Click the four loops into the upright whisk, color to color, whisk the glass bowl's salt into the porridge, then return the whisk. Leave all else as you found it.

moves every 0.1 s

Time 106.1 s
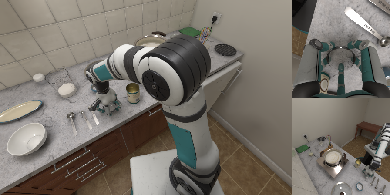C552 R445656353500600500481500598065t500459647i539488647m523533647r476532647l462487647e509540295

Rt500496500i504498500m503503500r497503500l496499500
Rt500492500i509497500m505506500r495507500l491497500
Rt500492500m505507500r495508500
hold
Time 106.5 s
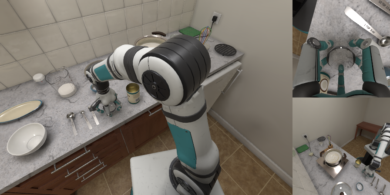C552 R445656353500600500481500598075t500454647i544486647m527537647r473536647l456486647e509540295

hold
hold
R501494499
R501485499
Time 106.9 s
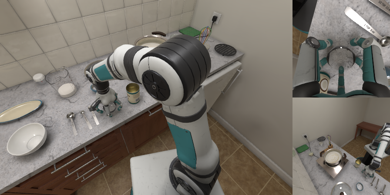C552 R445656353500600500481500598084t500450647i548485647m529540647r471541647l453485647e510539295

R501475500t500497500i502499500m502502500r499502500l498499500
R501467500t500494500i506498500m504505500r497505500l494498500
R501462500t500491500i508497500m505507500r495507500l491497500
R501459500l493498500
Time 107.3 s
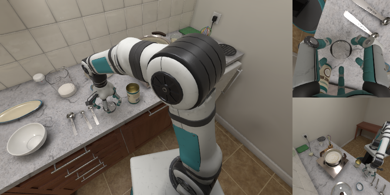C552 R445644353500600500481500598091t500447647i551484647m531543647r469543647l449483647e514537291

R501461500
R501468499501500500500i502499500
R501479499
R501490499
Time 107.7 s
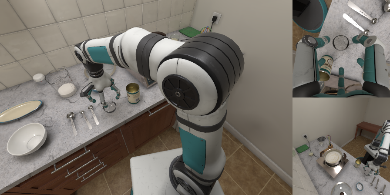C552 R445629354500600501481499598101t500441647i556482647m534547647r466548647l444482647e517535288

hold
hold
hold
hold
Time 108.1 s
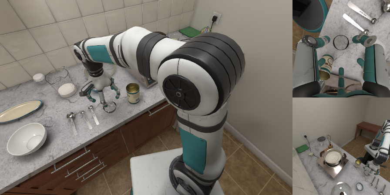C552 R445628354500600501481499598101t500441647i556482647m534547647r466548647l444482647e517535288

hold
hold
hold
hold
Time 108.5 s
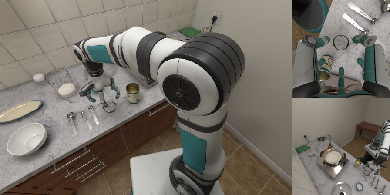C552 R445628354500600500481499598101t500441647i556482647m534547647r466548647l444482647e517535288

hold
hold
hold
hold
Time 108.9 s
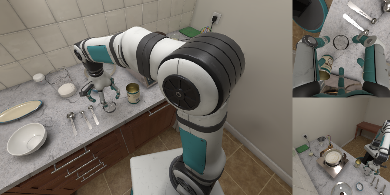C552 R445628354500600500481499598101t500441647i556482647m534547647r466548647l444482647e517535288

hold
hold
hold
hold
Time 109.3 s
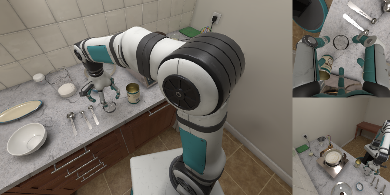C552 R445628354500600500481499598101t500441647i556482647m534547647r466548647l444482647e517535288

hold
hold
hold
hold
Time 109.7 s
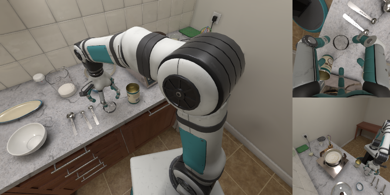C552 R445628354500600500481499598101t500441647i556482647m534547647r466548647l444482647e517535288

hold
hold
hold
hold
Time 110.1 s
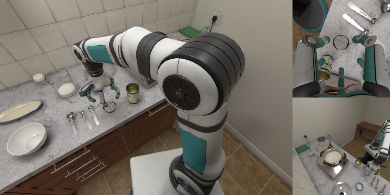C552 R445628354500600500481499598101t500441647i556482647m534547647r466548647l444482647e517535288

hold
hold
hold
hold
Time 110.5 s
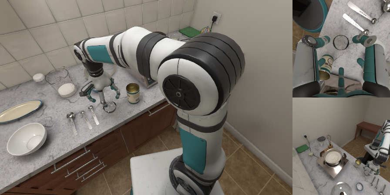C552 R445628354500600500481499598101t500441647i556482647m534547647r466548647l444482647e517535288

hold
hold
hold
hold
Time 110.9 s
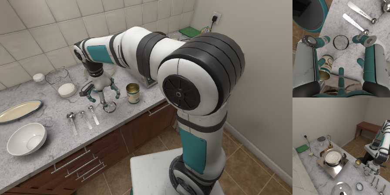C552 R445628354500600500481499598101t500441647i556482647m534547647r466548647l444482647e517535288

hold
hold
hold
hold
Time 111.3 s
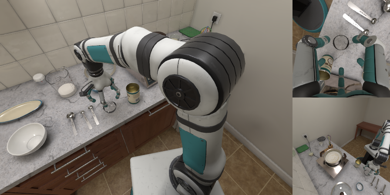C552 R445628354500600500481499598101t500441647i556482647m534547647r466548647l444482647e517535288

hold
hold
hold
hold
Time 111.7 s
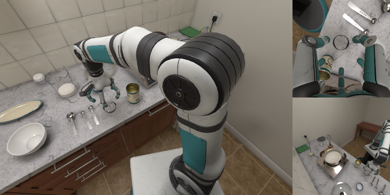C552 R445628354500600500481499598101t500441647i556482647m534547647r466548647l444482647e517535288

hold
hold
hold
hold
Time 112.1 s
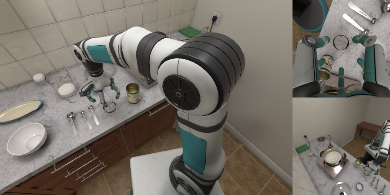C552 R445628354500600500481499598101t500441647i556482647m534547647r466548647l444482647e517535288

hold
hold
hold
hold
